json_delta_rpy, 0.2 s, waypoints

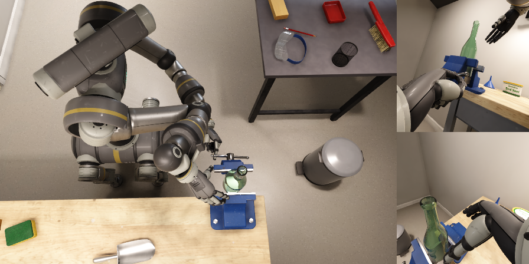R 501 -374 1156, 50 22 -84, 40 -92 0, 81, tips 13 -11 103, 18 88 105, 4 90 105, -11 90 102, -23 88 86. L 481 -219 904, -31 -91 -30, -76 42 -49, 0, tips 27 -66 79, 20 -81 105, 4 -33 53, -8 -31 49, -19 -31 46. Camera 441 -503 1973, 0 34 -94, 100 -2 0

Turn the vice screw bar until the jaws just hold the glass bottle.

{"right": {"position": {"x": 0.0, "y": -0.2, "z": -0.5}, "thumb": {"thumb_x": 0.2, "thumb_y": 0.0, "thumb_z": 0.2}, "index": {"index_x": 0.0, "index_y": 0.9, "index_z": 0.0}, "middle": {"middle_x": 0.1, "middle_y": 0.8, "middle_z": -0.1}, "ring": {"ring_x": 0.1, "ring_y": -0.1, "ring_z": 0.0}, "little": {"little_x": 0.0, "little_y": 0.5, "little_z": 0.0}}, "left": {"position": {"x": 20.9, "y": -1.4, "z": 32.0}, "rotation": {"roll": -0.2, "pitch": -0.5, "yaw": -0.3}, "thumb": {"thumb_x": 0.0, "thumb_y": 0.1, "thumb_z": 0.0}, "index": {"index_x": 4.0, "index_y": 0.0, "index_z": 0.0}, "middle": {"middle_x": 0.0, "middle_y": 0.2, "middle_z": 0.5}, "ring": {"ring_x": -0.1, "ring_y": 0.0, "ring_z": 0.8}, "little": {"little_x": 0.4, "little_y": -0.1, "little_z": 0.5}}}
